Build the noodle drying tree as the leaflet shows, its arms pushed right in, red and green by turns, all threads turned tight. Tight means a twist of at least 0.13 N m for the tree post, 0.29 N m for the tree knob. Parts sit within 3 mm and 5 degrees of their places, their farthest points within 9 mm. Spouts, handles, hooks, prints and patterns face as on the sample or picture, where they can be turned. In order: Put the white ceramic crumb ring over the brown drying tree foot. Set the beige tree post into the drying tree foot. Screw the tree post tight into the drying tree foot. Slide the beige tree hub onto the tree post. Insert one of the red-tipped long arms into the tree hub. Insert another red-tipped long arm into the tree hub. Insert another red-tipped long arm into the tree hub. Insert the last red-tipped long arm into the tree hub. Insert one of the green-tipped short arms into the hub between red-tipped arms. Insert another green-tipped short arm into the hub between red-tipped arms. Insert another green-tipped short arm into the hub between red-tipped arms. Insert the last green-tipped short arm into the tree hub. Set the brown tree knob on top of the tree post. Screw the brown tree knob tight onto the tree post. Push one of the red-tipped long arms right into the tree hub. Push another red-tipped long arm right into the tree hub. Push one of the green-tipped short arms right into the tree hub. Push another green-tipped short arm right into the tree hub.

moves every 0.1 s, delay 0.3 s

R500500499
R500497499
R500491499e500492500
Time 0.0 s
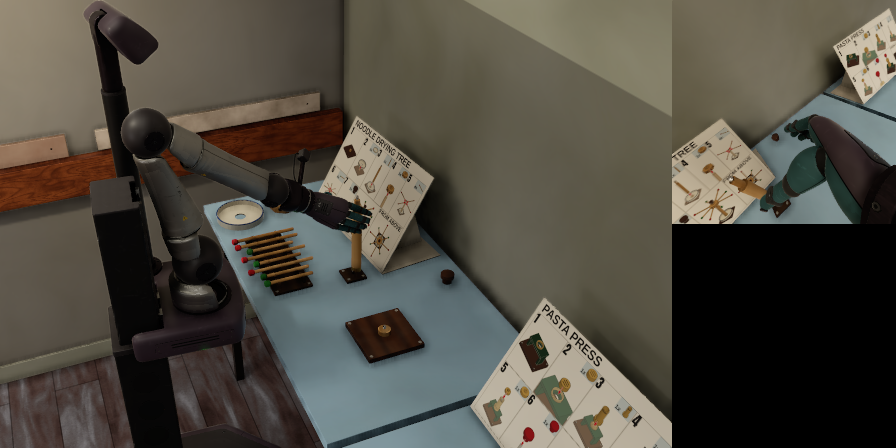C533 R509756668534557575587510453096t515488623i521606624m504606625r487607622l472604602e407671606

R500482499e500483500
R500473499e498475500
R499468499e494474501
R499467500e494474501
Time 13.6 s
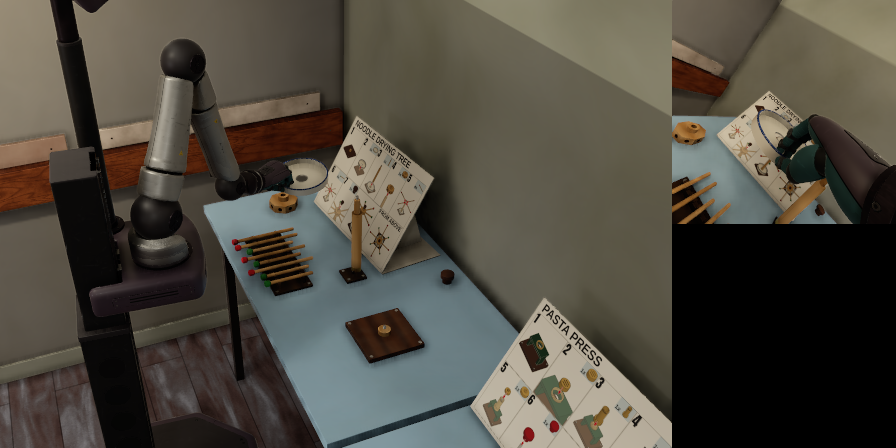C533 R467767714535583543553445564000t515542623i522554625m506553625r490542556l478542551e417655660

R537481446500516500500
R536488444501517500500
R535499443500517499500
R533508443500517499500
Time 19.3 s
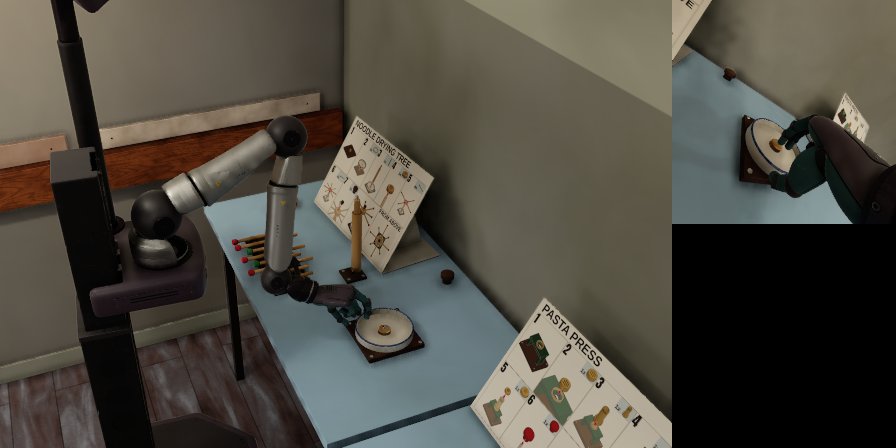C533 R514816637545589496589455504042t515518624i523575625m507576625r490540566l478539559e472701665

R506453547497486509500
R506453547498486509500
R507453548498485510500
R507452547498485510500
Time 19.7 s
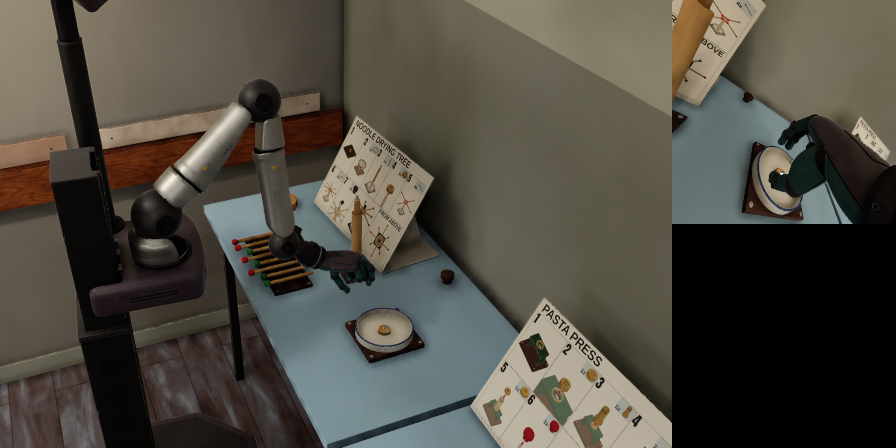C533 R516800652536593500591464519042t515518624i523575625m507576625r490540566l478539559e456678665

R507453547497485510500
R505454547497484510500
R504458545497485510500
R503463540497487509500
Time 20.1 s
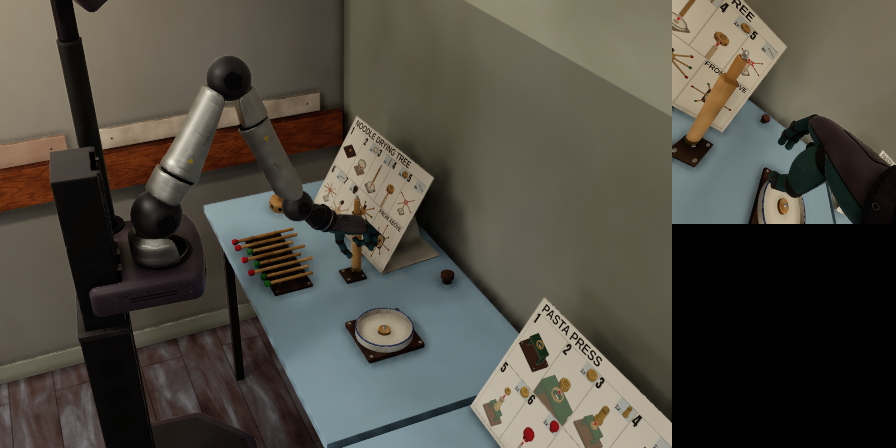C533 R518783671524597503590477538042t515518624i523575625m507576625r490540566l478539559e439660654

R502467535498488508500
R499469537498488508500
R495468544498486509500e523512462
R493476544499486508500e523514479
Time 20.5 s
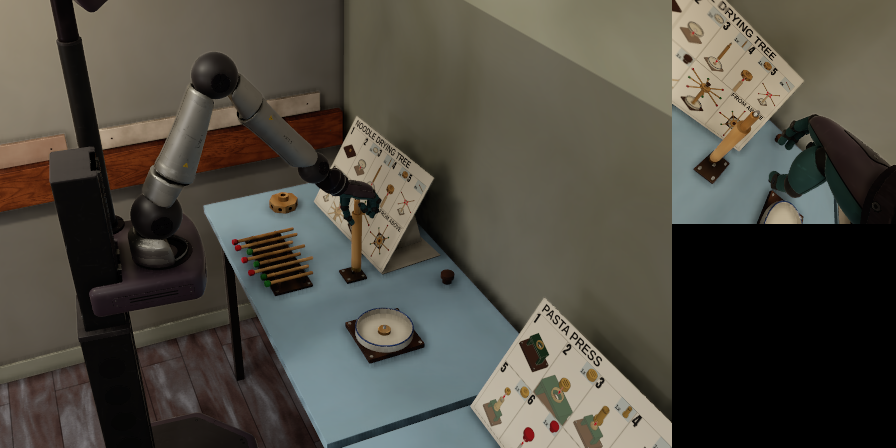C533 R519769686512599501584489554042t515518624i523575625m507576625r490540566l478539559e439656637

R493493534499489507500
R495505519500494504500
hold
R498503502
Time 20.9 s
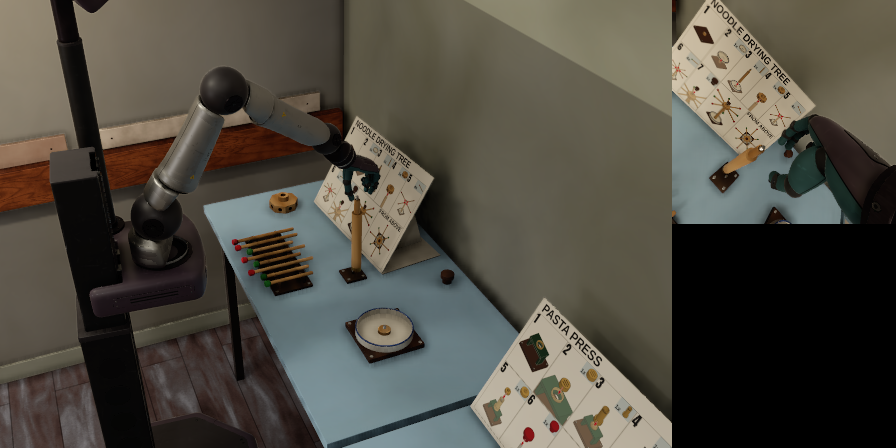C533 R518761699504600500576497565042t515518624i523575625m507576625r490540566l478539559e445659628

hold
hold
hold
R499510499
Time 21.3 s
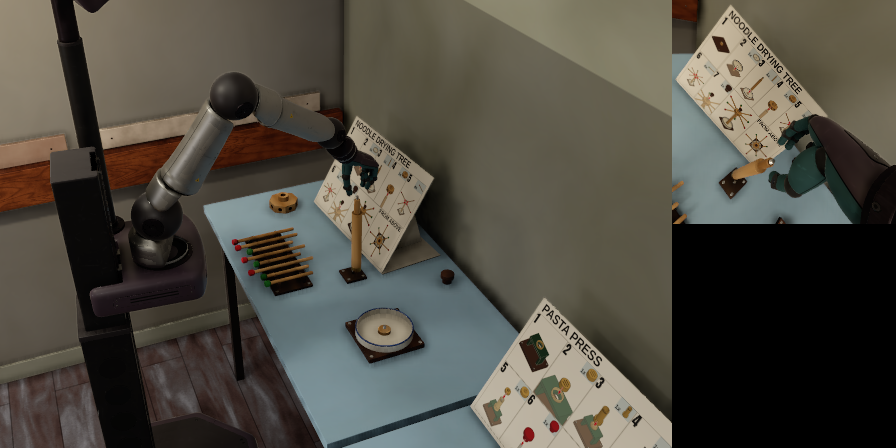C533 R517762704500600500573500568042t515518624i523575625m507576625r490540566l478539559e449661628

R499521499
R499532499
R499537499
R499538499
R499537499
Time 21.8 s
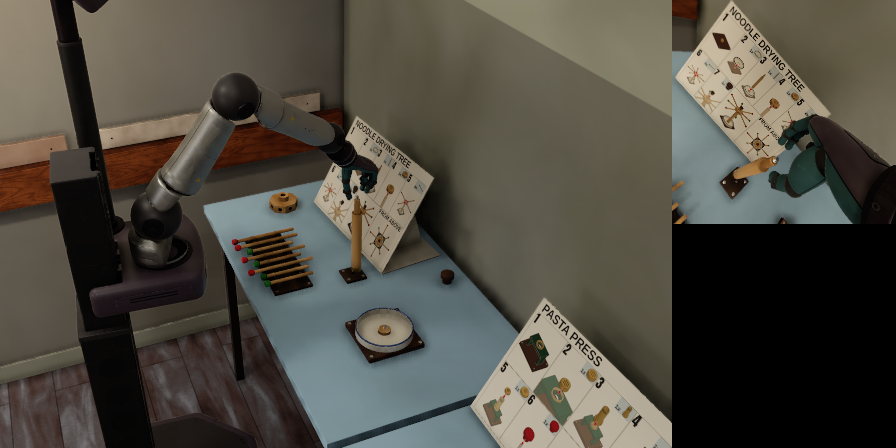C533 R517768704500600500573500568042t515518624i523575625m507576625r490540566l478539559e451663630

R499531499
R499524498
R499513499
hold
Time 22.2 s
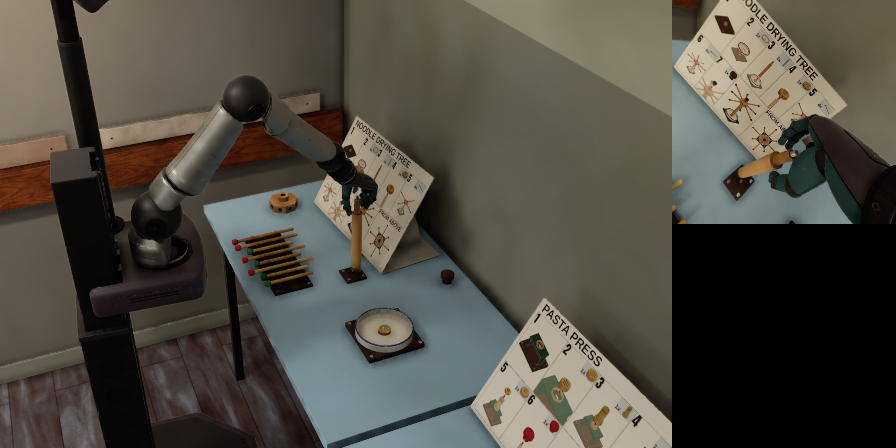C533 R517779704500600500573500568042t515518624i523575625m507576625r490540566l478539559e455666635

hold
hold
Rt500504500i500496500m500495500
hold
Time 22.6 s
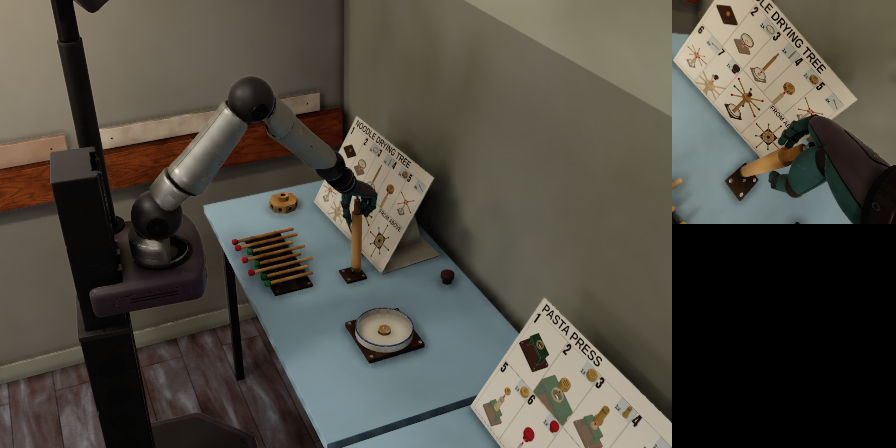C533 R517784704500600500573500568042t515518624i523575625m507576625r490540566l478539559e457668639

Ri500496500m500495500
Rt500503500i500496500m500495500
Rt499503500i500496500m500495500
Rt499503500i500496500m500495500
Rt500503500i500496500m500495500
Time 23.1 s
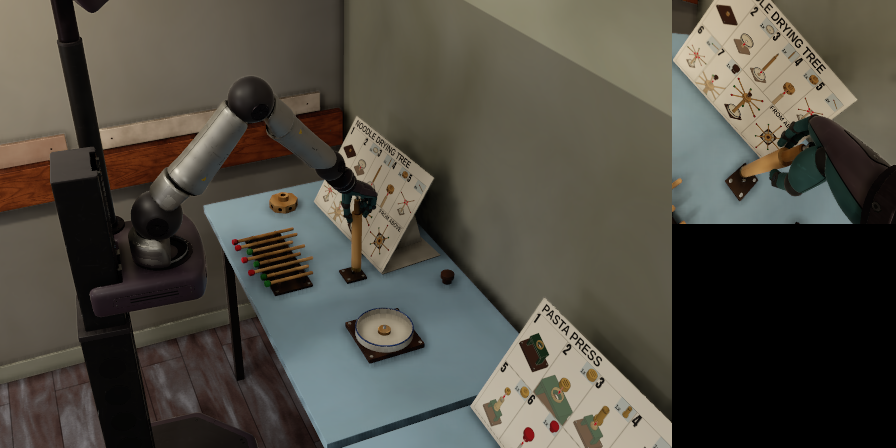C533 R517784704500600500573500568034t516522624i523571625m507570625r490540566l478539559e456668639

Rt500504500i500496500m500495500
Ri500496500m500498500
Rt500499500i500496500m500500499
Ri500498500
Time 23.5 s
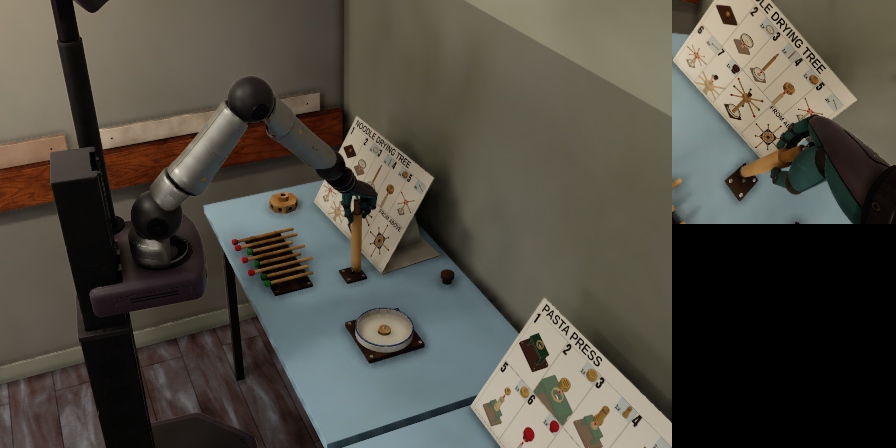C533 R517784704500600500573500568027t515524624i523567625m507565625r490540566l478539559e456668639

Rt501506499m499496499
Rt501513498i500498499m499494499r500500497l501501498
Rt501511498i500499499m500495499l501501497
Ri500497499m500495498
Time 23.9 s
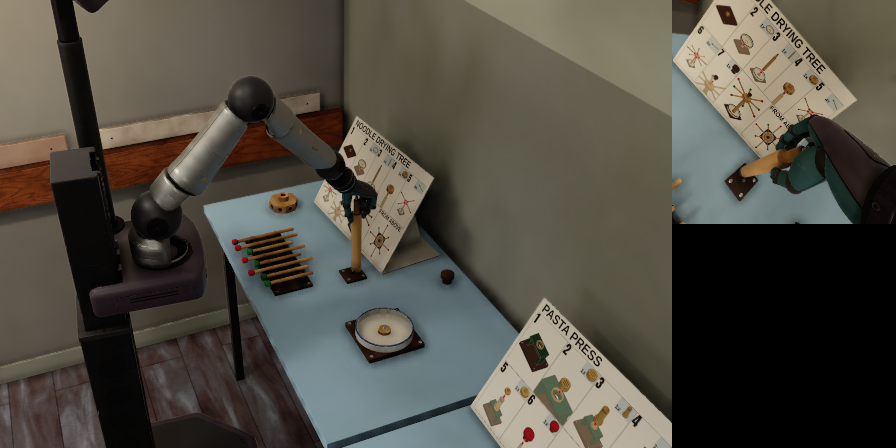C533 R517784704500600500573500568025t515524624i523563625m507564625r490540566l478539559e456668639

Rt500509498i499495499m500494498r500500497l501501497
Rt500510498
Rr500500497l501501498
Rm500493498r500501497l500500498
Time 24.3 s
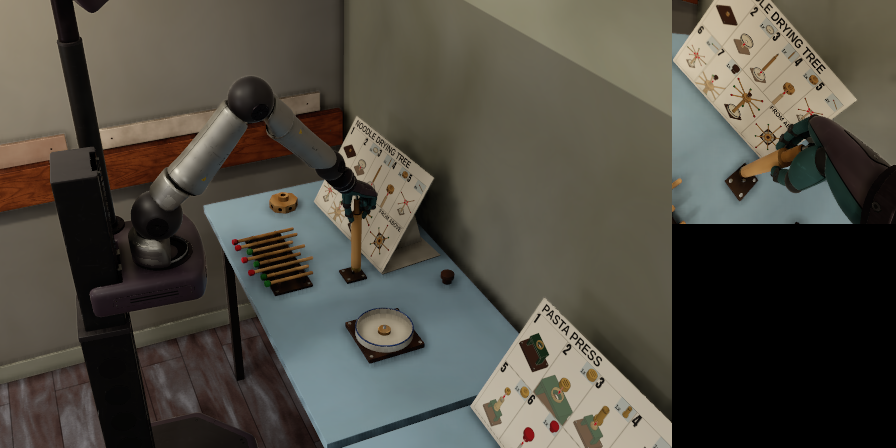C533 R517784704500600500573500568022t515526624i524564625m506564625r490540563l479540556e456668639

Rt500511497l500500498
Rr500501497l500500498
Rt501512497l500501498
Rm500493497r500501498
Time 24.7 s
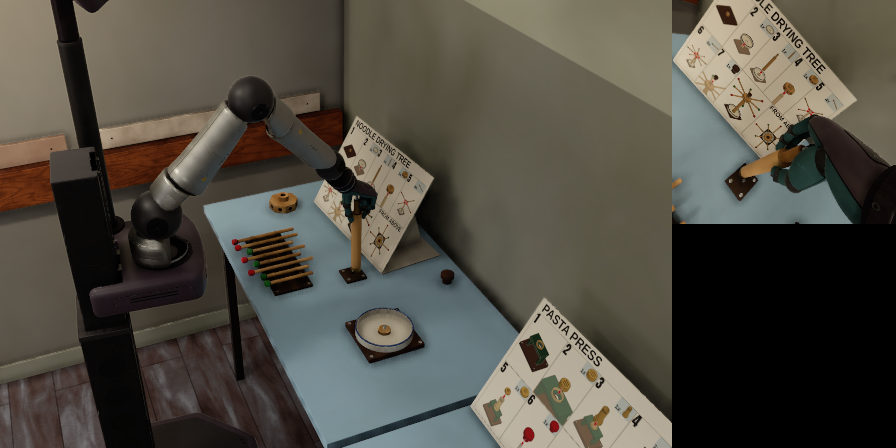C533 R517784704500600500573500568022t515526624i523563625m506563626r490541559l479540553e456668639

Rr500501498
Rl500501499
R499494499t500513497i499495498m499493497r500501499
R499484499
R500476493500497500500
R502473484500492500500t500514497
R506478472500486500500m500492497
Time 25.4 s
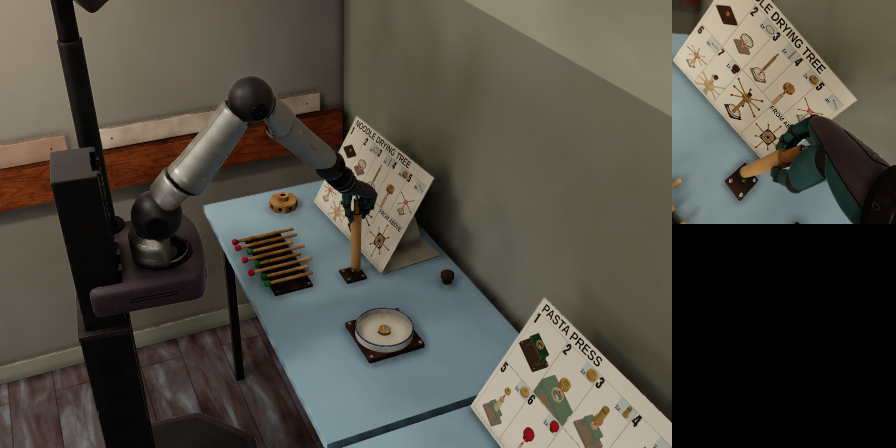C533 R517784704500600500573500568022t515526624i523563625m507563625r490543556l478542551e456668639

R508485464500481500500
R509491460501478501500
R509493459501477500500
R509494458501477500500
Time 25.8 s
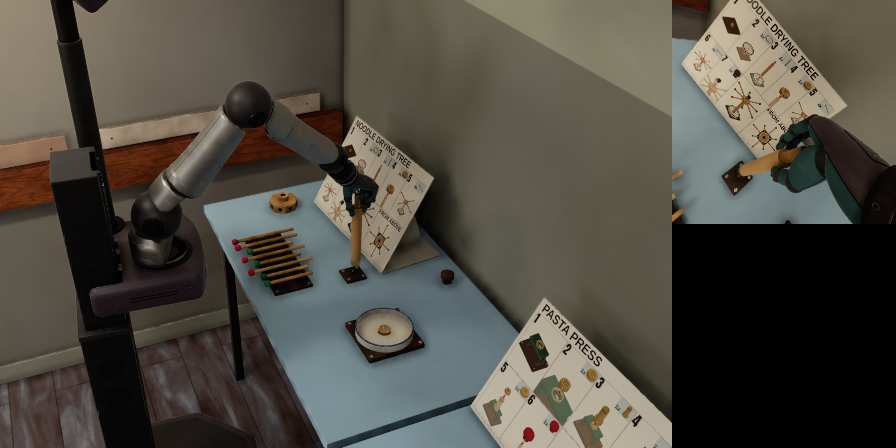C533 R517776700500600499568500574022t515526624i523563625m506563625r490543556l478542551e457668626

R509493458501477500500
R509495458501477500500
R509495458500477500500e504546455
R509496459500477500500e503542464
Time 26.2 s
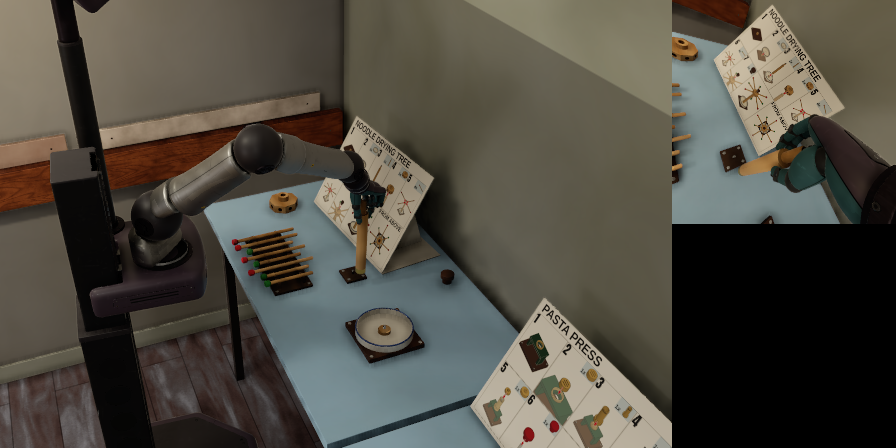C533 R521774684500600500543500590022t515526625i523563625m506563625r490543556l478542551e463684594

R509495459500477500500
R508495459500477500500
R508495459500477500500
R508496459500477500500
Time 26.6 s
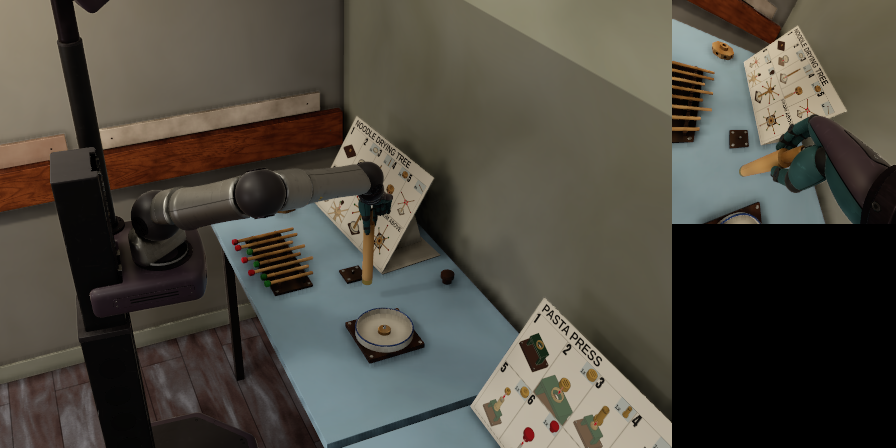C533 R524772672500600500521500598022t515526625i523563625m506563625r490543556l478542551e464695582

R509496460500477500500
R508496460500477500500
R508496460499477500500
R508495459499477500500
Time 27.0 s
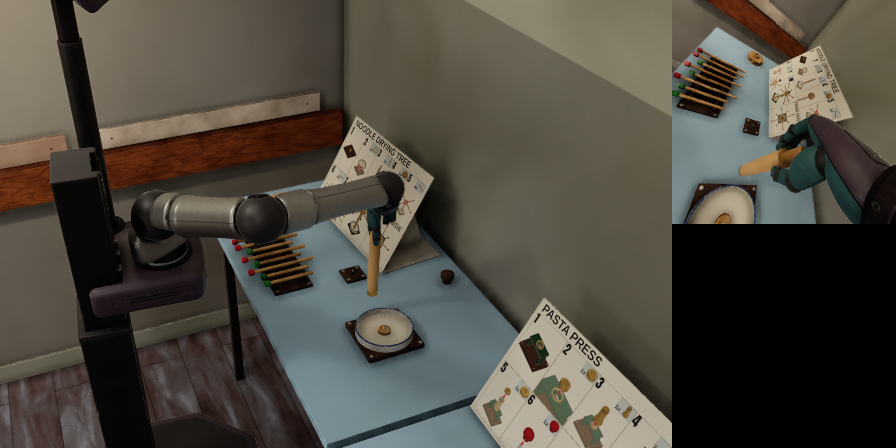C533 R528771656500600500490500600022t515526625i523563625m506563625r490543556l478542551e465706575

R508495459499477500500e511513508
R507500465499480501500e510515508
R505510476500486501500e510515507
R502514487499483500500e513514512
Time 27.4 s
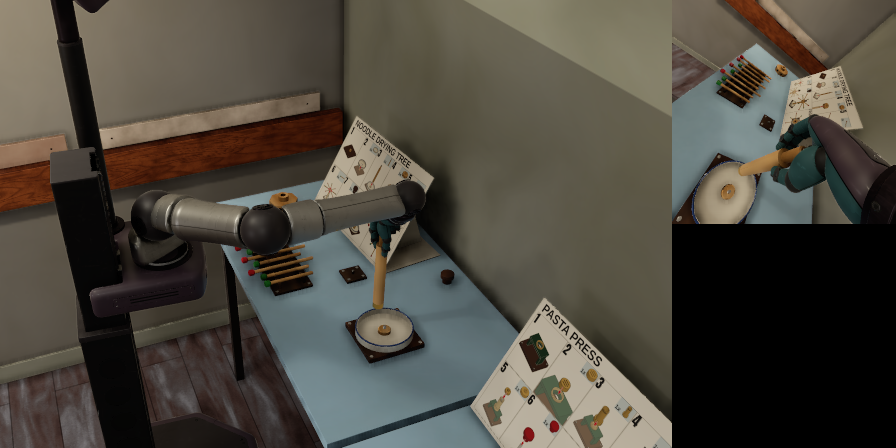C533 R531770644500600500467500594022t515526625i523563625m506563625r490543556l478542551e467710576

R500511495499473500500
R499504499499462500500
R499500501500456500500
R499499501500462500500
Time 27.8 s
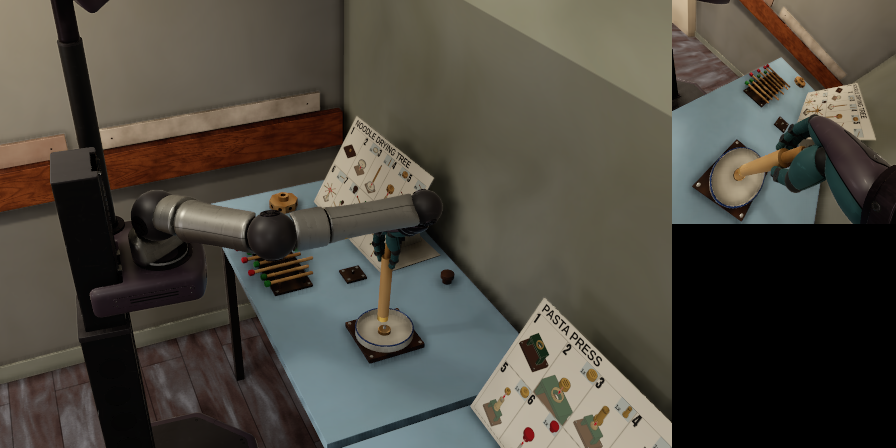C533 R533773634500600500445500584022t515526625i523563625m506563625r490543556l478542551e471716580

R499498501500476500500t499514496m500491496
hold
R499498500499497500500
R498499500
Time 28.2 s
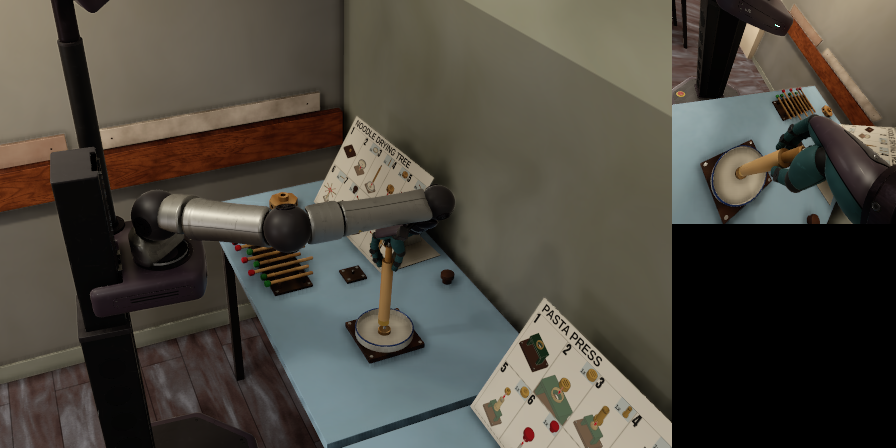C533 R533773634500600501414500550022t515526625i523563625m506563625r490543556l478542551e478717591

hold
hold
R498503500500500499500
R498507501501500498500
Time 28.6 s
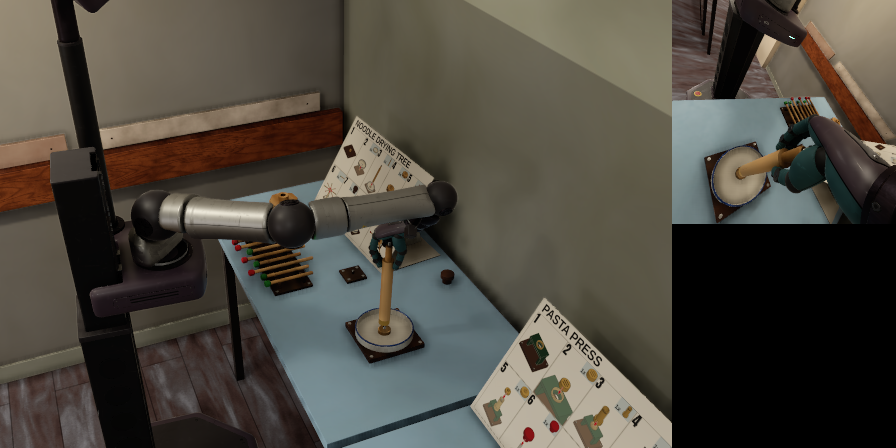C533 R533773634500600500411500545022t514526624i523563625m507563625r490543556l478542551e478717592

R497510501
R497510501501500498500
R498508500
R499506500
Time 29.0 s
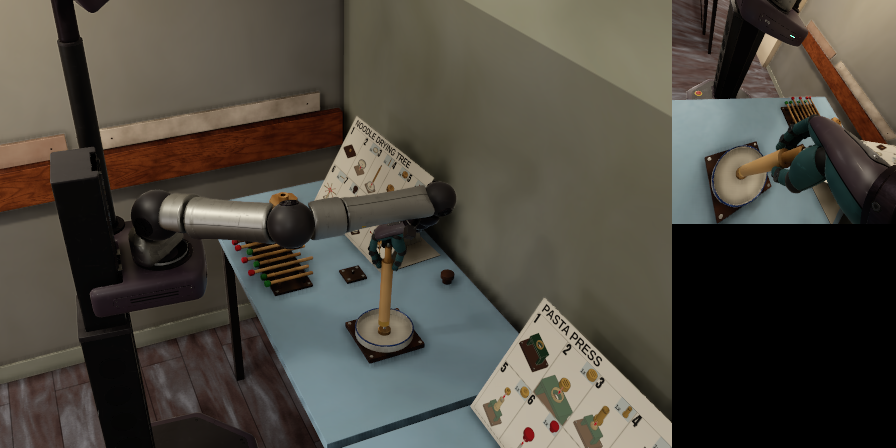C533 R533774634501600500411500545022t514526624i523563625m507563625r490543556l478542551e478717591

R499505500t501514496i500496499
hold
hold
hold
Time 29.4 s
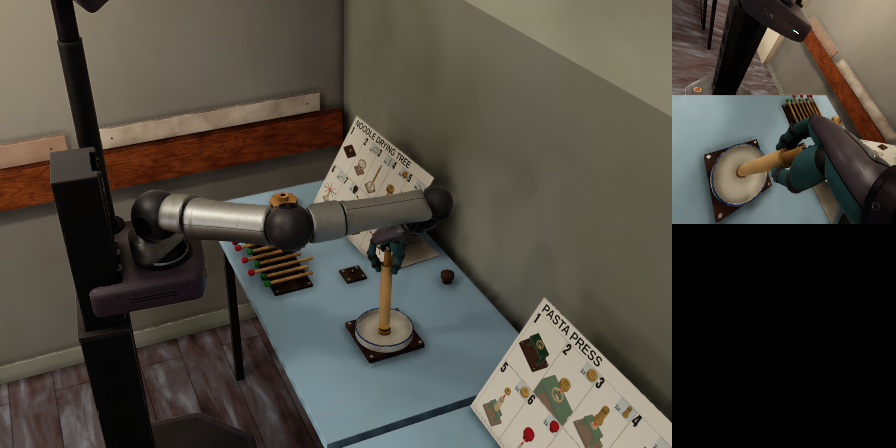C533 R532777634502600501411502545022t514526624i523563625m507563625r490543556l478542551e477718590

R500505500
R501505500
hold
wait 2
R498505499500500499500
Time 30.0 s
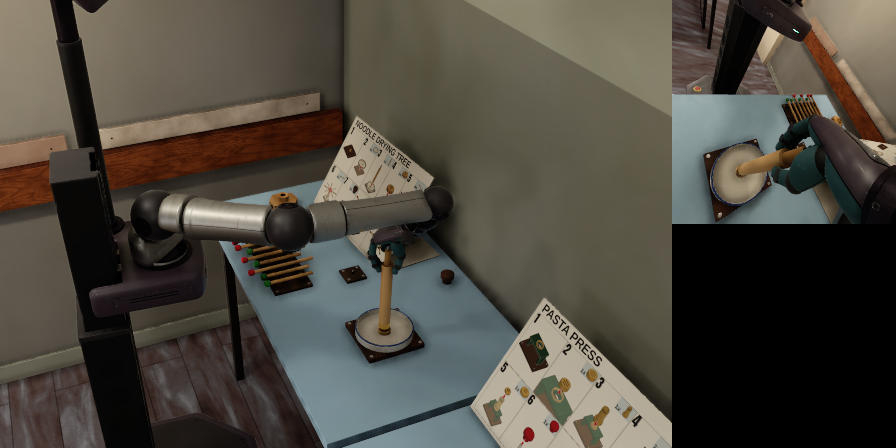C533 R533777634502600501411502545022t514526624i524563624m507562624r490543556l478542551e478718590

R497506498501500498500
R497508498
R498510499
hold
Rt502515497i499496499m499494499
